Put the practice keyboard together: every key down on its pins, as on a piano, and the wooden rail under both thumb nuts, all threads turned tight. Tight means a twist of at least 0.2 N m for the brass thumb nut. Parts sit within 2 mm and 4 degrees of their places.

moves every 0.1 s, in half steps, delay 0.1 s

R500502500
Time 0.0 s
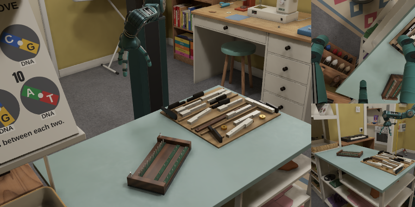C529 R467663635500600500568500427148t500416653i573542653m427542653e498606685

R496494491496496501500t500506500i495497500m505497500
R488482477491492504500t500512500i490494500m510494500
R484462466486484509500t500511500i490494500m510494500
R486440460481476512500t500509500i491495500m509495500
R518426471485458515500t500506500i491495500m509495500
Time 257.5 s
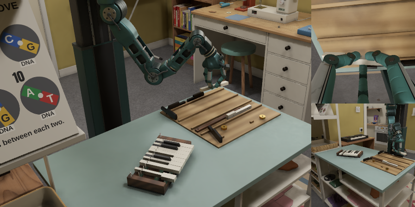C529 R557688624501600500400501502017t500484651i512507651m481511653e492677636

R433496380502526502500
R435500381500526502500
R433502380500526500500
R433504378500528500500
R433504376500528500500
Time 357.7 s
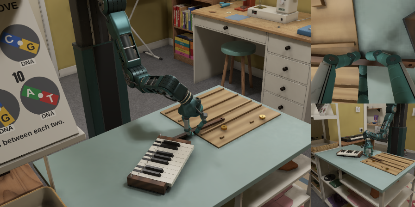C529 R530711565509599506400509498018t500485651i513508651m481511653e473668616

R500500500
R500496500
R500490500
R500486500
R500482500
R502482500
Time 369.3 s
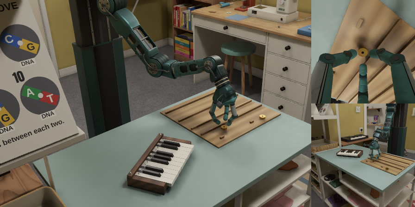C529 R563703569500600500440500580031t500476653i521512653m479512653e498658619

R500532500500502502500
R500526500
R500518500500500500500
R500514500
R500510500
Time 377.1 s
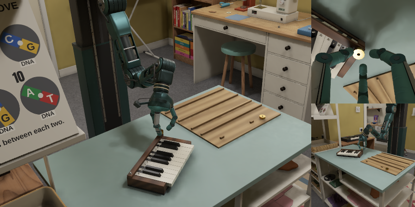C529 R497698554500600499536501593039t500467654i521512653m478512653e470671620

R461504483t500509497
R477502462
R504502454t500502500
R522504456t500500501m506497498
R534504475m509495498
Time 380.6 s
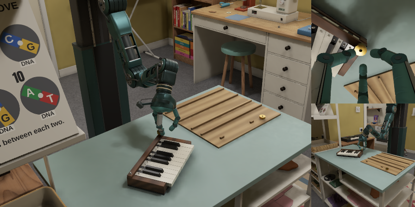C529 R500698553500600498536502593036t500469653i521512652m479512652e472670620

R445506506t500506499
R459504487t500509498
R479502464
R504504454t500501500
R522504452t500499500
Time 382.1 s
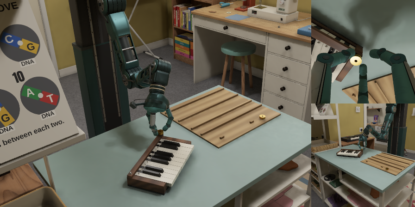C529 R492698553500600500536500593034t500474653i521512652m477513653e469671620

R506502452t500501500
R522504454t500499500
R534504473m508495497
R542500501
R538500527m501499500
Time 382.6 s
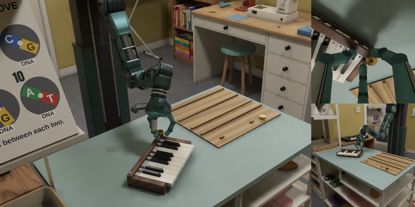C529 R497698546499600500536500593038t500475652i528516654m479512652e473668615

R531502542i494496498
R507504545i491495498
R479504537m499500500
R456504519i499499500
R445506506t500506498
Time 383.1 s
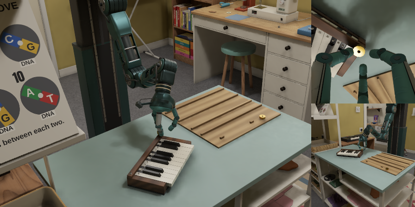C529 R497698554500600499536501593037t500467654i521512652m478513653e470671621

R459502485t500509498i501501500
R479500464
R506502454t500501500
R522504454t500499500m506496498
R534504473m508495497
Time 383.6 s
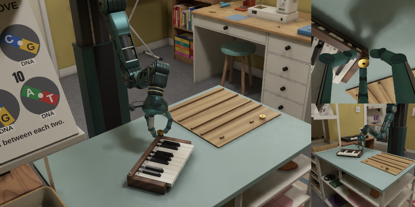C529 R494699547500600500536500593035t500476652i522512652m475514653e470669616

R540502499m504498499
R532500527m501500500
R519500538
R498502524i492495497
R479504506i496498499
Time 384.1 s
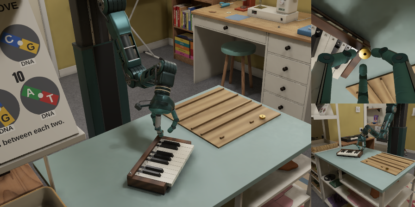C529 R499698551500600499536501593034t500475652i523513652m479512652e472669618

R478502496i499499500
R488502497
hold
Ri501500500
hold
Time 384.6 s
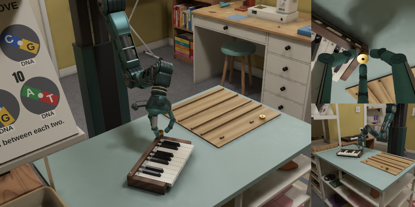C529 R496699550500600500536500593033t500475652i521512652m479512652e471670618

hold
R508502503
R515502507
R512502521502500500500
R498502530
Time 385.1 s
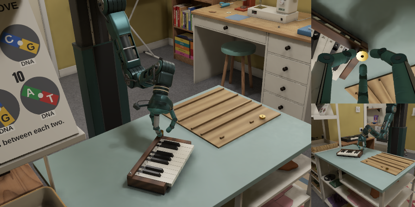C529 R498698552500600500536500593035t500473653i522513652m479512652e472670618

R476504522
R459506507t500507498
R463504483t500509498
R479502464t500505499
R504502454t500501500
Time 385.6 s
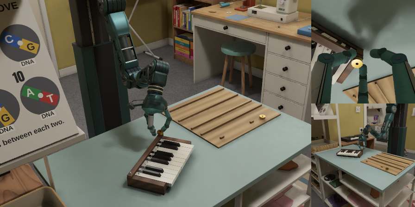C529 R492699552500600501536499593037t500476652i522513652m473516654e469671619

R520504453t500499500
R534504473m508495497
R542502499m504498499
R538500527m501500500
R529500542i493496499
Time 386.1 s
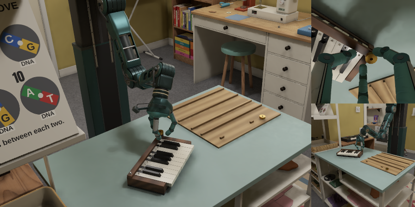C529 R499699548500600501536499593038t500475652i529517654m479512652e473668615

R507502545i491495498
R479504537
R458504521i499500500
R447506506502500500500
R459504485t500509498i501501500
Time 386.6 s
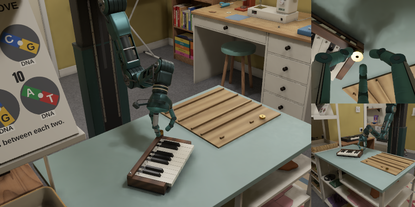C529 R494699554500600500536500593035t500472653i521512653m479512652e469671621

R479502464
R506502454t500501500
R522504454t500499500
R534504473m508495497
R542500499m504498499
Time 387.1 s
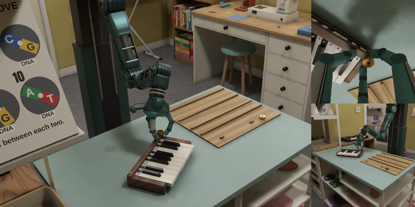C529 R496699546500600501536499593035t500475652i523513653m478513652e471668615

R538498527m501500500
R531500542i494496498
R507504545i491495497
R479504539
R456504521t500501500i499500500
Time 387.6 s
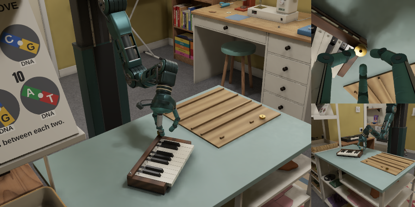C529 R500698553501600499535501593037t500469654i521512652m479512652e472670620

R445506506t500507499
R459504485t500510498
R479500462
R506502452t500500499
R522504454t500499500
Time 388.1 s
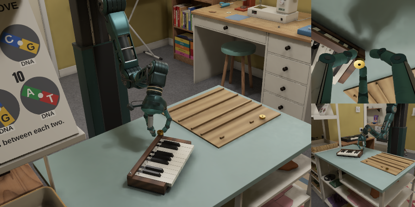C529 R493699549500600500535500594038t500476652i521512652m471517654e469670617

R534504475t500498500m509495497
R542502501m504498498
R538500527m501500500
R531500542
R507502543i492495498
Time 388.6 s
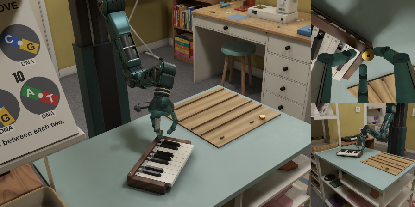C529 R500699550500600500536500593036t500474652i524514653m479512652e473669617

R479504537i496498499
R456504519i499500500
R447506506t500507499
R459504485t500510498
R479502464t500505499
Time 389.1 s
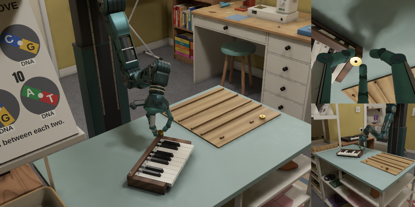C529 R492699553501600500536500593034t500475653i521512652m478513653e468671621

R506502452t500501500
R522504454t500499500
R534504473t500498500m508495497
R542502501
R538500527m501500499
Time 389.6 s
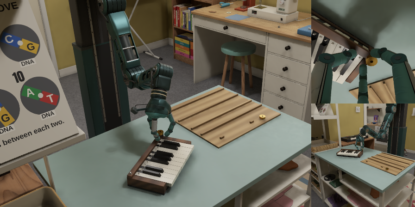C529 R497699546500600501536500593037t500475652i527516654m479512652e472668615

R531500542m499500500
R507502545i491495497m499501501
R479504537i496498498
R456504519i499499500
R447506506t500507498
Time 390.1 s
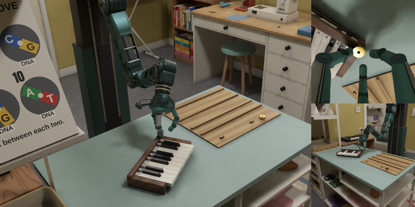C529 R497699554500600499536501593038t500467654i521512652m478513653e470671621

R459502485t500510498i501501501
R479500464t500505499
R506502454t500501500
R522504454t500498501m506496498
R534504473m509495497
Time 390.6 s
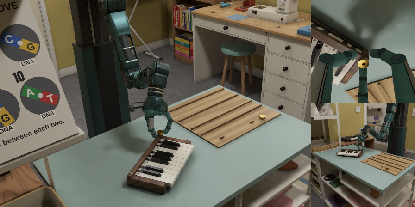C529 R494699547500600500536500593035t500476652i522513653m475514653e470669616

R542502499m504498499
R538500527m501500500
R531500542i494497498
R507502545i491495497
R479504539
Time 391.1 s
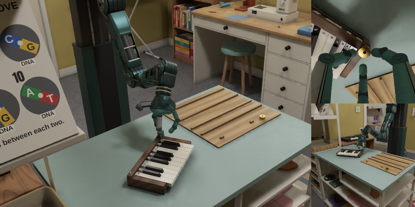C529 R501699552500600499536501593035t500473653i522513653m479512652e472670619

R456504521t500501499i499499500
R447506506t500507497
R459504485t500510497
R479500462i501500500
R506502452t500501500
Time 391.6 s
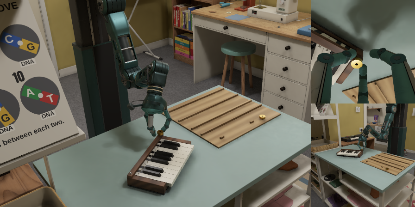C529 R492699552501600500535499594036t500476652i521512653m473516654e468671619

R522504454t500499501
R534504473t500498501m508495497
R542500501
R538500527m501499500
R531500542
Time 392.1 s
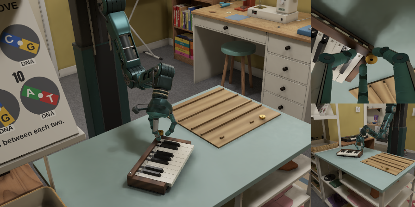C529 R498699548500600500536500593038t500475653i529517654m479512652e473668615

R507502543i491495498m499501501
R479504535i495497499
R463504513i499499500
R458506499t500506498
R481502486t500508497
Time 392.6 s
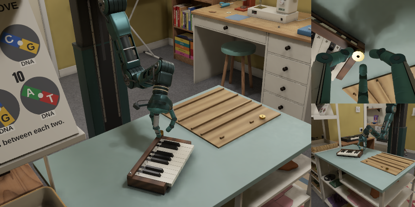C529 R495699553500600500536500593035t500472653i521512652m478513653e470671620

R506502480t500505498
R513502485t500501500
R509504493t500499501
hold
hold
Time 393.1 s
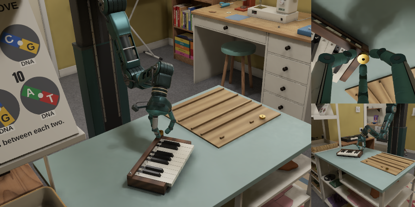C529 R496699550500600500536500593033t500475653i521512653m478513653e471670618

hold
R500502500
R506502500
R514500505
R515500515
